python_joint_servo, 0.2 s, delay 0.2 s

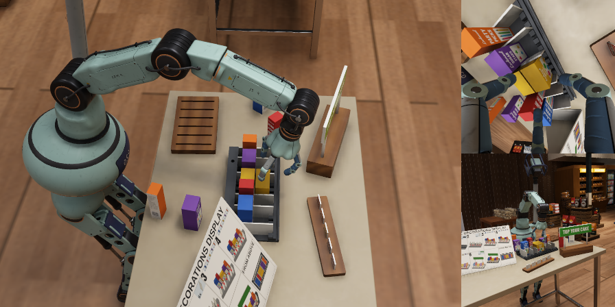R joints 15 47 56 -2 86 46, 547 -168 141, -28 0 -96, 47 -87 -14, 80, tips 0 -48 147, 41 23 147, -42 24 147. Torso joints 281. Base. Camera 537 -1206 1389, -7 65 -75, 100 7 -2
arm.servo_j([0.265, 0.821, 0.973, -0.037, 1.499, 0.802])
arm.gripper.move(0.080)
arm.move_thumb(0.000, -0.048, 0.147)
arm.move_index(0.041, 0.023, 0.147)
arm.move_middle(-0.042, 0.024, 0.147)
torso.move(0.281)
base.move(0.000, 0.000, 0.000)

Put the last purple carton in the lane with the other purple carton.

arm.servo_j([0.350, 0.628, 1.220, -0.037, 1.449, 0.767])
arm.gripper.move(0.070)
arm.move_thumb(0.000, -0.044, 0.147)
arm.move_index(0.038, 0.022, 0.147)
arm.move_middle(-0.038, 0.022, 0.147)
